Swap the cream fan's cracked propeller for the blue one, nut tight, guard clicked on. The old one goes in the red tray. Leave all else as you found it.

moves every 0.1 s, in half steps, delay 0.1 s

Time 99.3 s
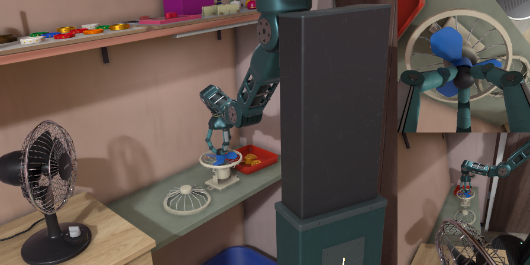C520 R512651619490599491425487436022t500482651i516509651m482510651e530589553

R500496500500606500500t500532479
R498496502500606500500
R498496502500606500500
R500496502500606500500
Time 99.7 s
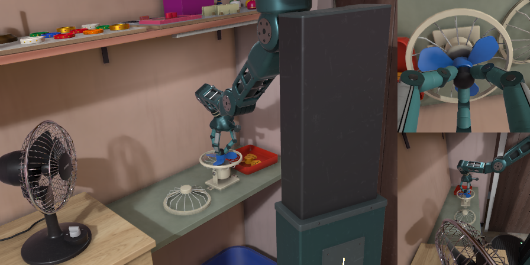C520 R511651619488599501401488509022t500481651i516509651m482510651e527580561

R500496502500606502500
R500496502500606502500
R500496504500606502500
R500496504500608502500
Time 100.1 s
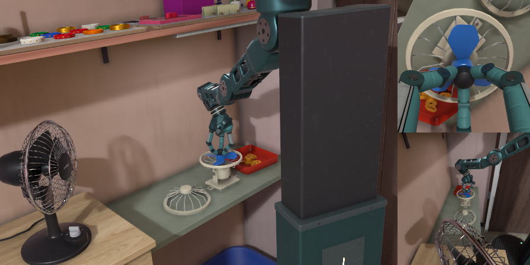C520 R511651619493599509437488577022t500482651i516509651m482510651e527570569

R500496504502608502500
R502496504502608502500
R502496504502606502500
R502496504500606502500
